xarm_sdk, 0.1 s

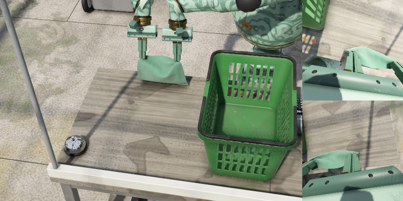R 604 -90 159, 28 33 -90, 74 -67 -1, 2. L 504 5 159, 20 23 -95, 73 -68 -1, 2. Camera 1306 1166 1301, -36 -62 -70, -84 54 -5
right.set_servo_cartesian([604.3, -89.7, 158.7, -179.3, -25.4, 47.7])
right.set_gripper_position(14)
left.set_servo_cartesian([504.4, 4.5, 158.8, -179.1, -17.5, 46.8])
left.set_gripper_position(16)

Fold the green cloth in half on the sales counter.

right.set_servo_cartesian([612.1, -80.1, 152.0, -179.5, -25.7, 47.7])
right.set_gripper_position(30)
left.set_servo_cartesian([513.0, 13.6, 152.2, -179.2, -17.6, 46.8])
left.set_gripper_position(28)
